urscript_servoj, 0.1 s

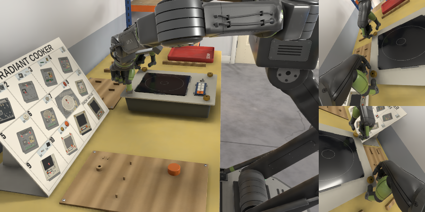R joints 87 45 -104 104 69 -41 25, 501 -112 75, -1 0 -100, 72 69 -1, 21, tips 17 22 107, 17 72 108, 6 44 74, -10 40 66, -22 40 58. L joints 96 40 -116 94 108 -32 -23, 507 103 76, 0 1 -100, -41 91 0, 21, tips 17 -22 106, 17 -72 108, 6 -44 74, -10 -41 65, -21 -40 58. Torso joints 352. Base. Camera 230 984 506, 16 -87 -47, -98 -18 0
servoj([1.5268, 0.7883, -1.8137, 1.8228, 1.2082, -0.7079, 0.4358]) # right
rq_move(200) # right
set_thumb([0.017, 0.022, 0.107]) # right
set_index([0.017, 0.072, 0.108]) # right
set_middle([0.006, 0.044, 0.074]) # right
set_ring([-0.010, 0.040, 0.066]) # right
set_little([-0.022, 0.040, 0.058]) # right
servoj([1.6794, 0.6906, -2.0241, 1.6419, 1.8840, -0.5670, -0.4050]) # left
rq_move(199) # left
set_thumb([0.017, -0.022, 0.106]) # left
set_index([0.017, -0.072, 0.108]) # left
set_middle([0.006, -0.044, 0.074]) # left
set_ring([-0.010, -0.041, 0.065]) # left
set_little([-0.021, -0.040, 0.058]) # left
set_torso([0.352])
set_base([0.000, 0.000, 0.0000])

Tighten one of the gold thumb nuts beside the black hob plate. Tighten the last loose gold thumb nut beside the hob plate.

servoj([1.5523, 0.7747, -1.8371, 1.7318, 1.5325, -0.6546, -0.0359]) # right
set_little([-0.021, 0.040, 0.059]) # right
servoj([1.8066, 0.6551, -2.1990, 1.7414, 1.5809, -0.4310, 0.1567]) # left
rq_move(201) # left
set_thumb([0.017, -0.021, 0.107]) # left
set_index([0.016, -0.072, 0.108]) # left
set_little([-0.021, -0.040, 0.059]) # left
set_base([0.000, 0.000, 0.0001])
